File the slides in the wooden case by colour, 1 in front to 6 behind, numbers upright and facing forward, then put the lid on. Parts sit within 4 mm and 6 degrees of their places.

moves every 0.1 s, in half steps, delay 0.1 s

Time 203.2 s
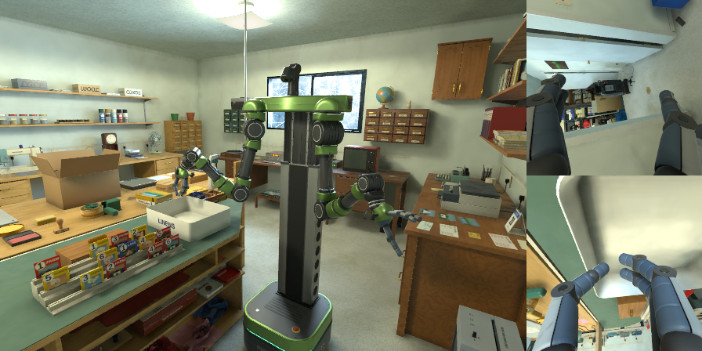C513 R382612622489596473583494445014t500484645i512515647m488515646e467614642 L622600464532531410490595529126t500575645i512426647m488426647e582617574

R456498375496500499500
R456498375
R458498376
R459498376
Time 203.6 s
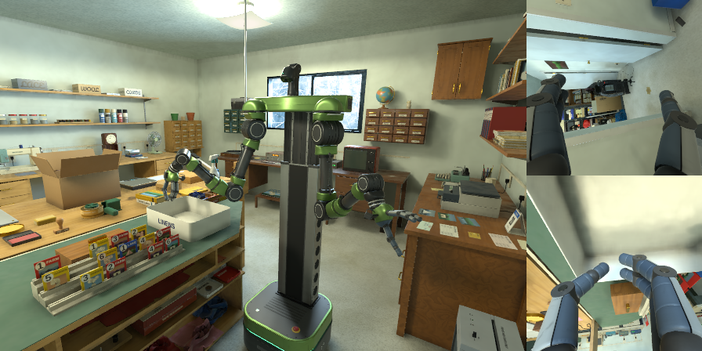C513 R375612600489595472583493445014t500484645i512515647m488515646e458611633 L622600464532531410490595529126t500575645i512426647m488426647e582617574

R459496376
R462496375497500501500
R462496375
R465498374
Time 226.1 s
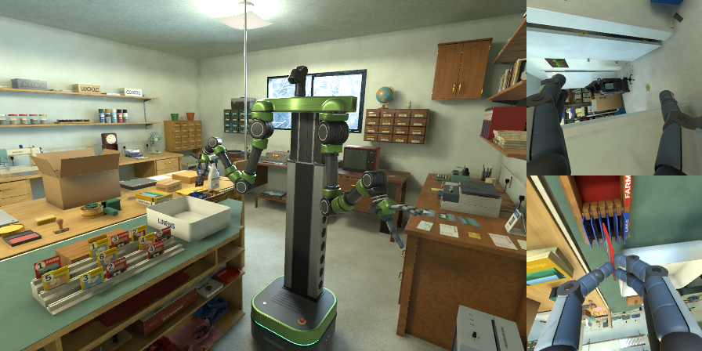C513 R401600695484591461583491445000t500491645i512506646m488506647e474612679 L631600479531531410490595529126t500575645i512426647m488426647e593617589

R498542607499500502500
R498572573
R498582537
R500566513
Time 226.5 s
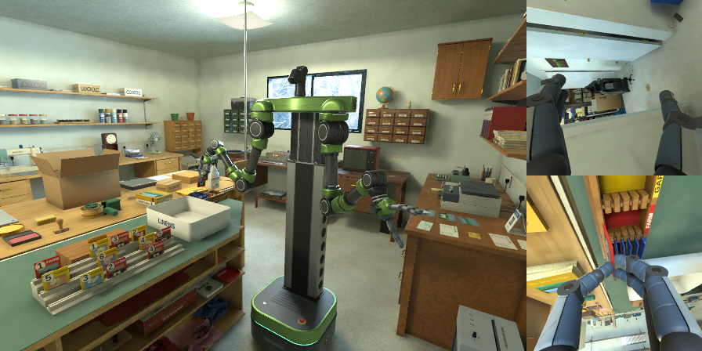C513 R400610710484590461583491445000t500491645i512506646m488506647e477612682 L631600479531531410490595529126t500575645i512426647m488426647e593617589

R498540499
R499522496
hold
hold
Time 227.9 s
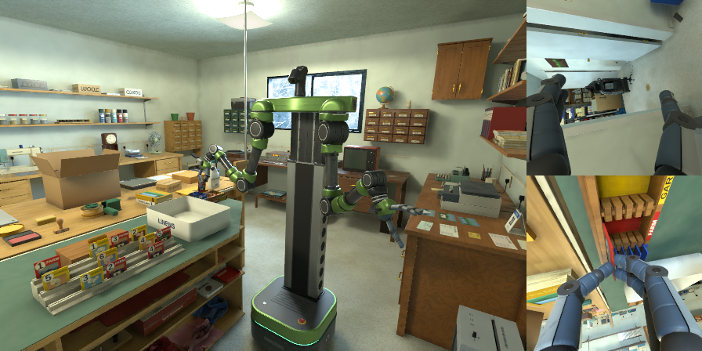C513 R400615710490587452584482449000t500491645i512506646m488506647e476612683 L631600479531531410490595529126t500575645i512426647m488426647e593617589

hold
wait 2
R501502498498498499500
R501506498
R503510499t500507497m500492496
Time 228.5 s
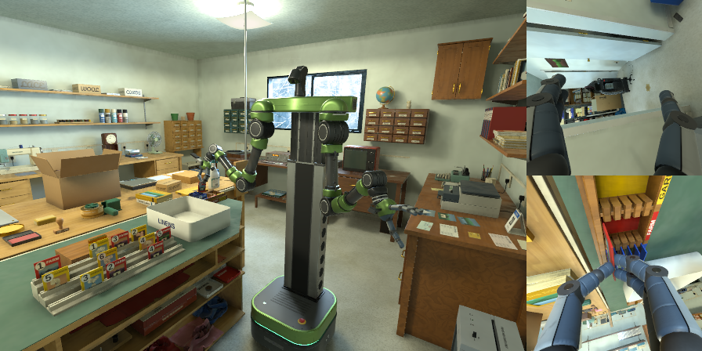C513 R400615710490587451584481450000t500491645i512506646m488506647e476612683 L631600479531531410490595529126t500575645i512426647m488426647e593617589

R504514501
R503514503
R503514503
R503510505
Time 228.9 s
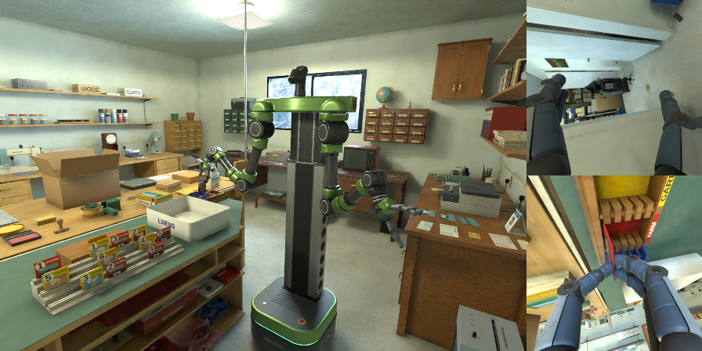C513 R400617710491587451584481450000t500491645i512506646m488506646e477612683 L631600479531531410490595529126t500575645i512426647m488426647e593617589

R504508506
R503508503503500499500
R502510501505500497500
R499512496506500496500
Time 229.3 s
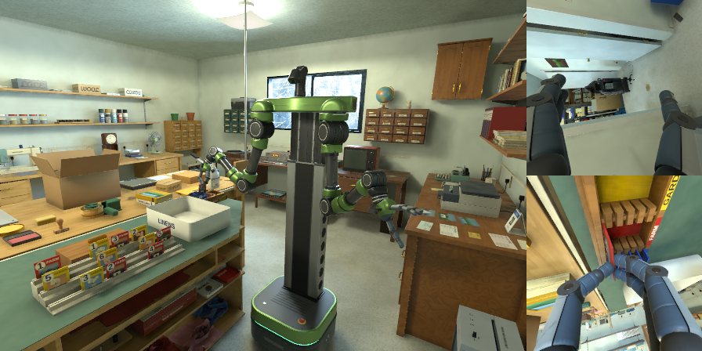C513 R400619710491587452584481450000t500491645i512506646m488506646e477612682 L631600479531531410490595529126t500575645i512426647m488426647e593617589

R498514493508500494500
R496518492511500493500
R494522492511500491500
R496524492511500493500
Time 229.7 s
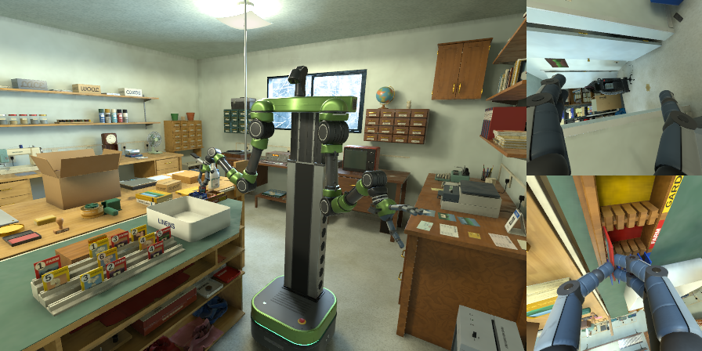C513 R400622709494590456584481449000t500491645i512506647m488506646e477613680 L631600479531531410490595529126t500575645i512426647m488426647e593617589

R496526492508500494500
R497522495508500496500
R499516497505500497500
R501510498
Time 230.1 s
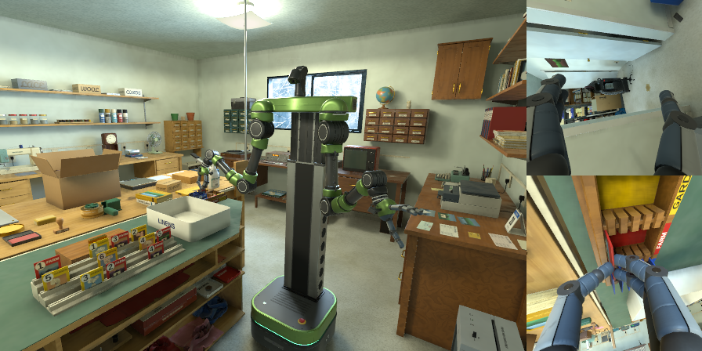C513 R399627708497592461583480448000t500491645i512506646m488506646e478613679 L631600479531531410490595529126t500575645i512426647m488426647e593617589

R502506501i500492496m500494498
hold
hold
hold
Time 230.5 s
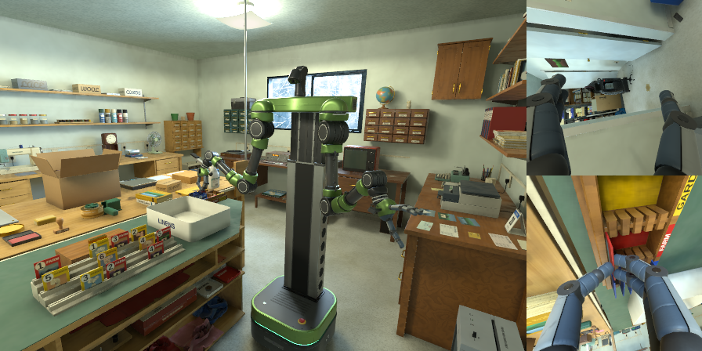C513 R399628708498592462583480448000t500491645i512506646m488506646e478613678 L631600479531531410490595529126t500575645i512426647m488426647e593617589

R502498501t500504499i500496498m500497499
R502496501t500501500i500500501m500500499
R502494501t500499500i500502500m500502500
R502492501i500500499m500501500
R502478501t500499499i500501499m500501500
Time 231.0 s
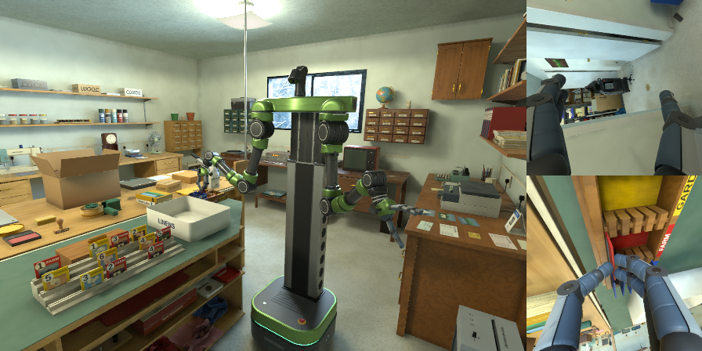C513 R399627708498592462583480448000t500490645i512508647m488507646e478613678 L631600479531531410490595529126t500575645i512426647m488426647e593617589

R501462496t500497500i500502500m500502500
R499442472t500494500i500507500m500506500
R499434441503500499500m500507500
R499448404t500497500
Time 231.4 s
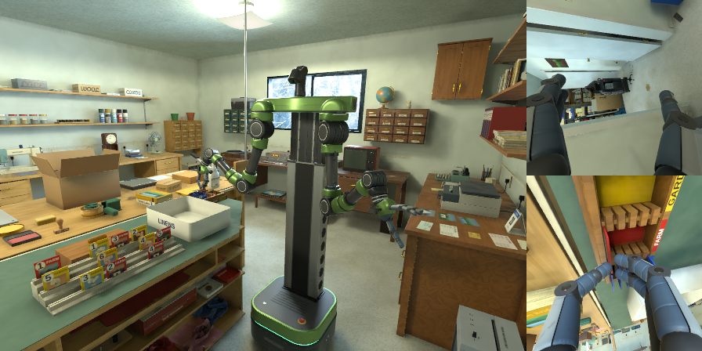C513 R399621705497592462583481448008t500486645i512511646m488510646e476612679 L631600479531531410490595529126t500575645i512426647m488426647e593617589

R498470381503500499500i500502500
R498488368502500501500
R497494364502500501500
R497496364502500501500
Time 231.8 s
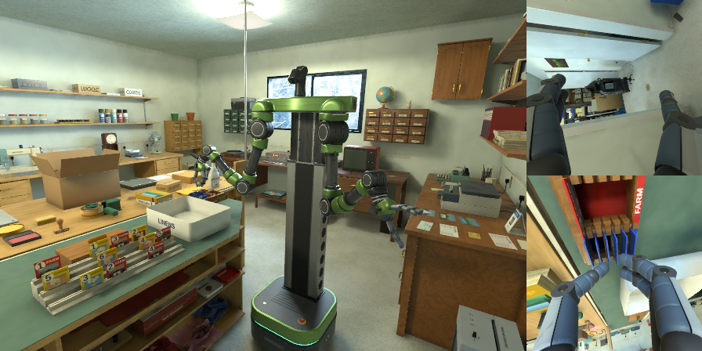C513 R398615685498593464583482447013t500484645i512514646m488514646e478614671 L631600479531531410490595529126t500575645i512426647m488426647e593617589

R497494366502500501500
R497494366502500501500
R497494366502502501500
R497496364502500501500
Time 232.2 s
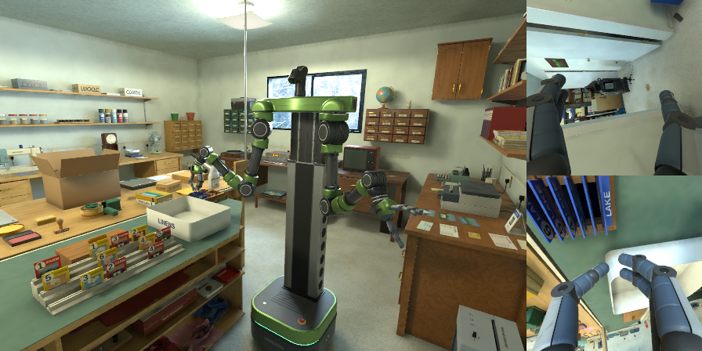C513 R398615661497594466583483446013t500484645i512514646m488514646e479615665 L631600479531531410490595529126t500575645i512426647m488426647e593617589

R497496366502500501500
R497494366502500501500
R497494366502502501500
R497494366502500501500
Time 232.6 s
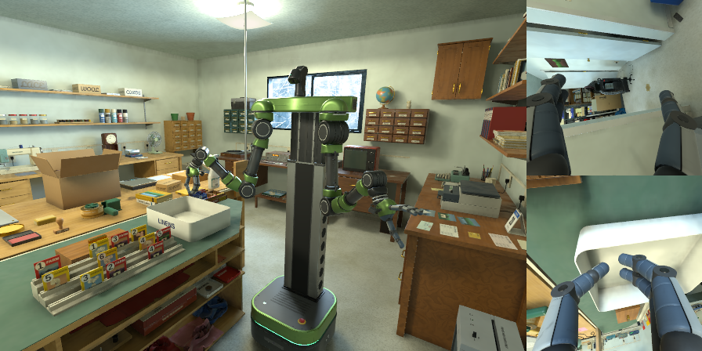C513 R397614638497595468583484446013t500484645i512514646m488514646e477614658 L631600479531531410490595529126t500575645i512426647m488426647e593617589

R497494366503500503500
R497494366
R499494365502500501500
R499494367502500501500
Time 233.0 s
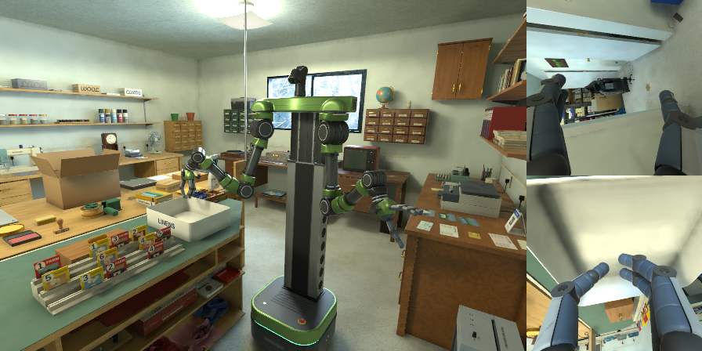C513 R397613614496595470583486445013t500484645i512514646m488514646e473612649 L631600479531531410490595529126t500575645i512426647m488426647e593617589

R497494366
R497494366502500501500
R497494366502502501500
R497494366504502501500
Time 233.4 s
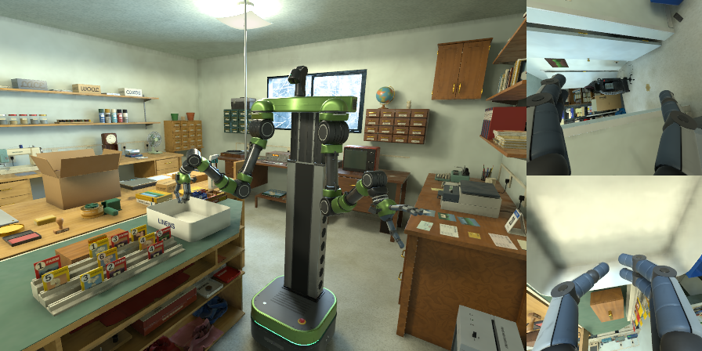C513 R396613590496596472582487445013t500484645i512514646m488514646e468607637 L631600479531531410490595529126t500575645i512426647m488426647e593617590

R497494366
R497494366502500501500
R497494366502500501500
R497494366502500501500
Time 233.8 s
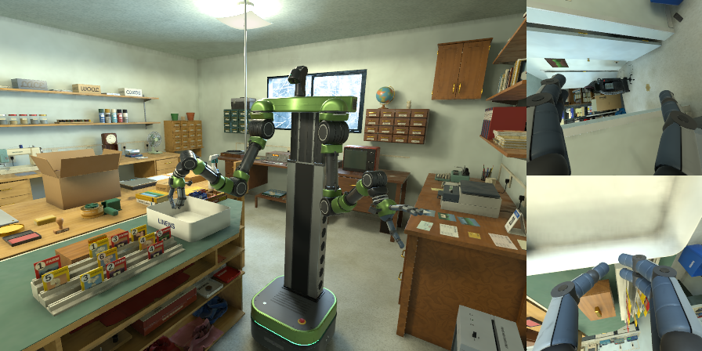C513 R396612566495596474582489444013t500484645i512514646m488514646e463599623 L631600479531531410490595529126t500575645i512426647m488426647e593617590

R497494366501500503500
R496494368501500503500
R499496373502500501500
R498504400502500501500
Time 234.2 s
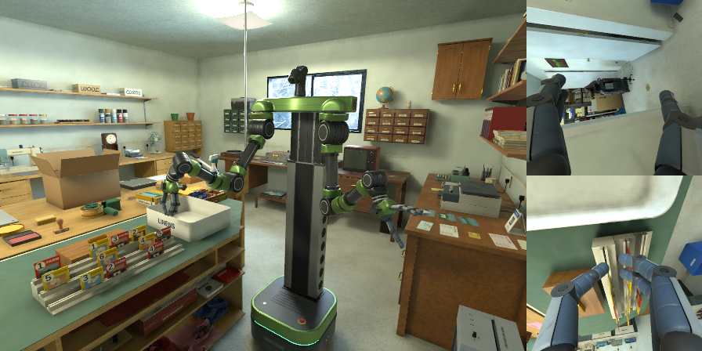C513 R395611543495597476582490444013t500484645i512514646m488514646e460587608 L631600479531531410490595529126t500575645i512426647m488426647e593617590

R500512432
R498516468
R500514487
hold
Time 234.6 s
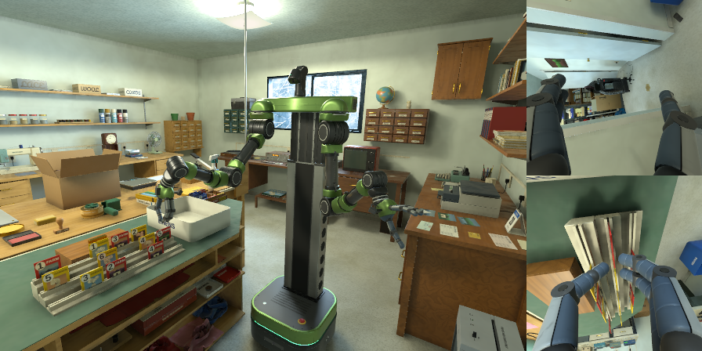C513 R395613531494597477582491444013t500484645i512514646m488514646e459582603 L631600478531531410490595529126t500575645i512426647m488426647e593617590

hold
hold
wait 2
R501498504
R500498506
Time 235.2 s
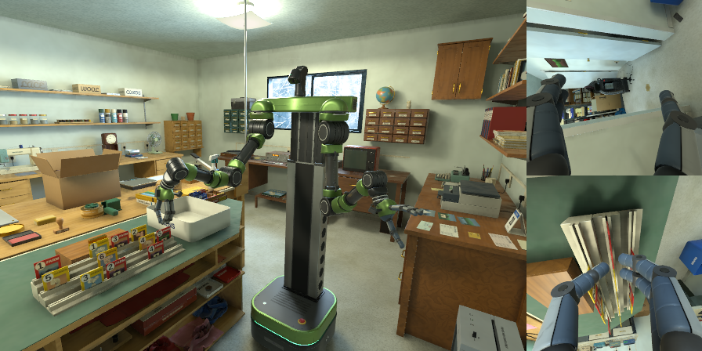C513 R395614530494597476582491444013t500484645i512514646m488514646e459582603 L631600479531531410490595529126t500575645i512426647m488426647e593617590

hold
R499498504
hold
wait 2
R501512503
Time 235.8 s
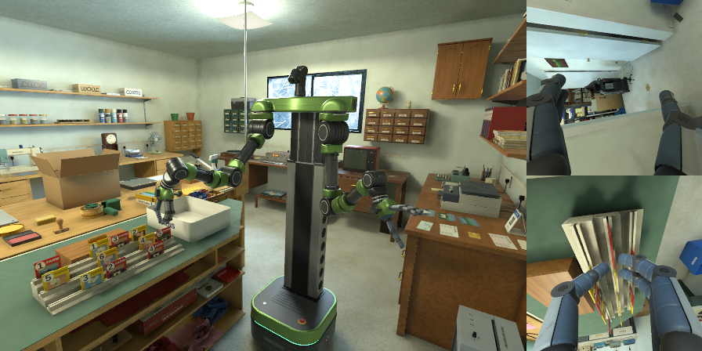C513 R395614531494597476582491444013t500484645i512514646m488514646e459582603 L631600479531531410490595529126t500575645i512426647m488426647e593617590

R499526502
R499540502
R499542502t500503500i500496500m500497500
R501536503t500504500m500496500
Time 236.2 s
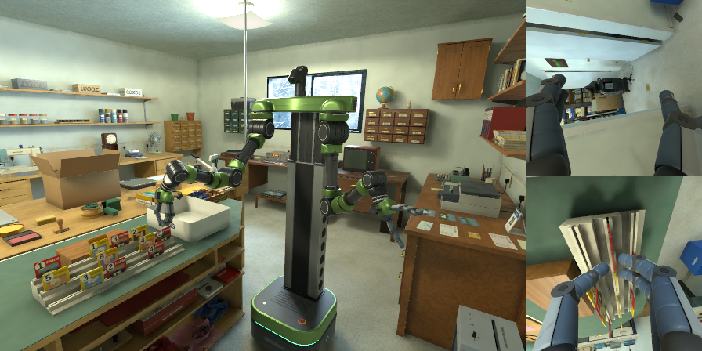C513 R395619530494597477582491444013t500484645i512514646m488514646e460583604 L631600479531531410490595529126t500575645i512426647m488426647e593617590

R501526503t500504500i500495500
Rt500504500i500495500m500496500
Rt500504500i500495500m500496500
Rt500504500i500495500m500496500
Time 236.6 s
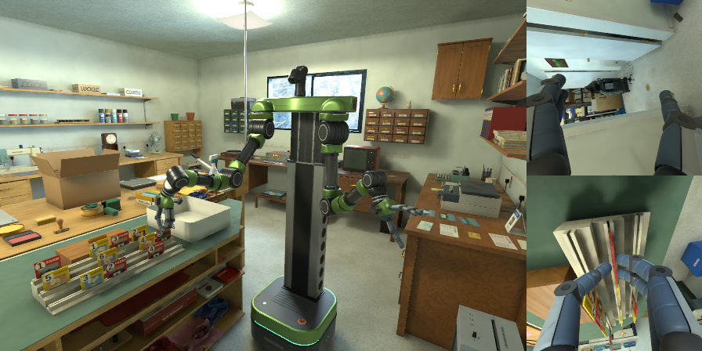C513 R395623531494597477582491444004t500489645i512509647m488510646e460584604 L631600479531531410490595529126t500575645i512426647m488426647e593617590

R499498502t500504500i500496500m500496500
Rt500499500i500500499m500496500
R499496502t500503498i500497498m500498499
R499482502t500507497i500494497m500496498
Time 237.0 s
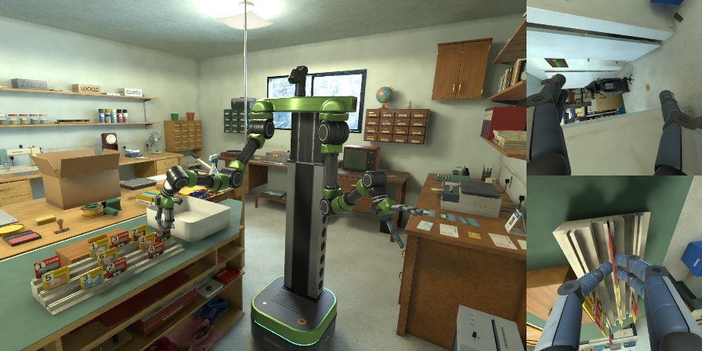C513 R395623531494597476582491444001t500489646i512507647m488507647e460584604 L631600479531531410490595529126t500575645i512426647m488426647e593617590

R499462502t500511495i500492497m500495497
R501426503
R501398509500502500500t500509496m500494497
R502388530
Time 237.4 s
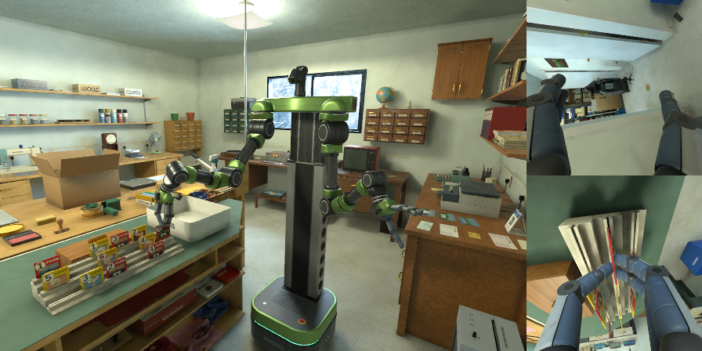C513 R395613531494597476582491443000t500492645i512507646m488508646e459582603 L631600479531531410490595529126t500575645i512426647m488426647e593617590

R505400559499500502500
R507434593
R508468619497500501500
R507492635
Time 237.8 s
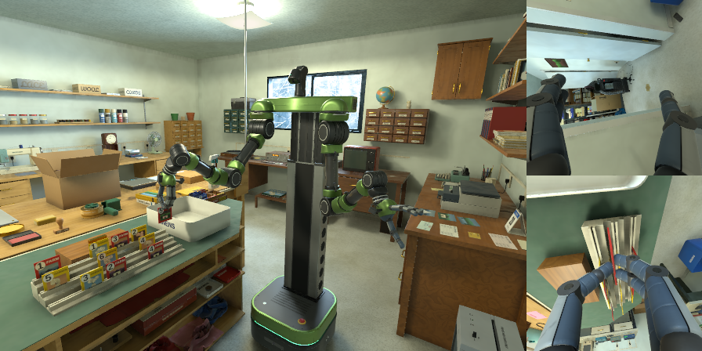C513 R395599547493597475582491443000t500492645i512507646m488507646e459586608 L631600479531531410490595529126t500575645i512426647m488426647e593617590

R508500638497500501500
R510502639
R510504639497500501500
R510504639
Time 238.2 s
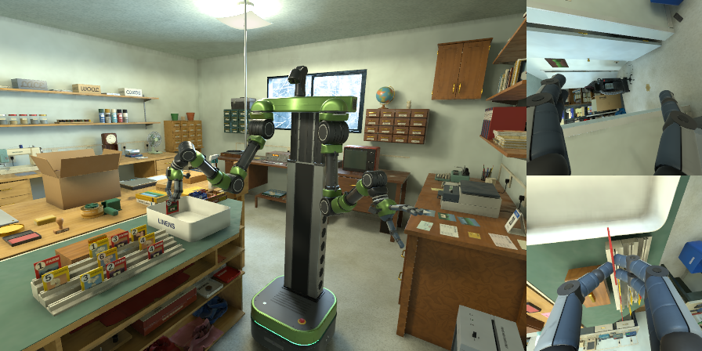C513 R397600570492596473582491444000t500492645i512507646m488507646e462598622 L631600479531531410490595529126t500575645i512426647m488426647e593617590

R508504638497500501500
R509502636
R509502636499500502500
R511502637499500502500
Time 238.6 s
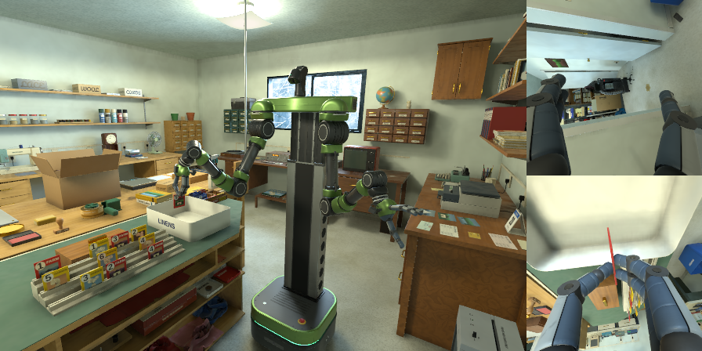C513 R398600591491596472582491444000t500492645i512507646m488507646e465606635 L631600479531531410490595529126t500575645i512426647m488426647e593617590

R511502637
R511502637497500501500
R509502636497500501500
R509502636
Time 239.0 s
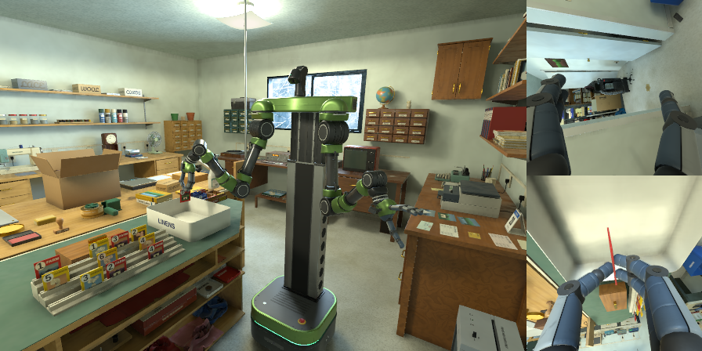C513 R399601614490595471582491444000t500492645i512507646m488507646e470611648 L631600479531531410490595529126t500575645i512426647m488426647e593617590

R509500636499500502500
R511500635499500502500
R511502635497500501500
R511502635497500501500
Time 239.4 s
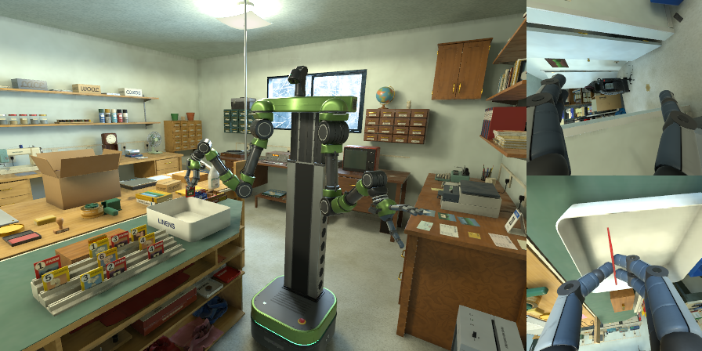C513 R400601638490595469582491444000t500492645i512507646m488507646e474613657 L631600479531531410490595529126t500575645i512426647m488426647e593617589

R509502636
R511502637499500504500
R511502637
R511502637497500503500
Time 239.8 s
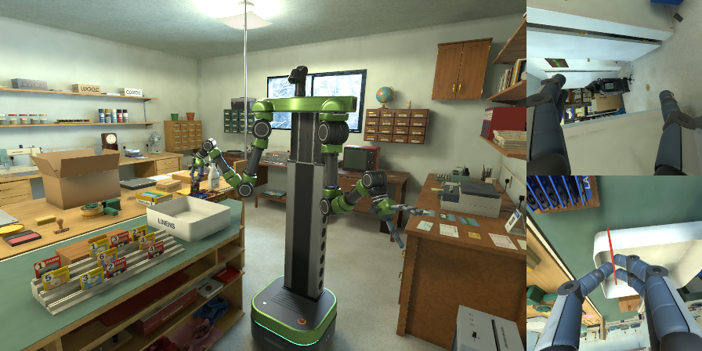C513 R402602661488594468583491444000t500492645i512507646m488507646e477614665 L631600479531531410490595529126t500575645i512426647m488426647e593617589

R509500636
R511502637497500501500
R511502635
R511502635499500502500
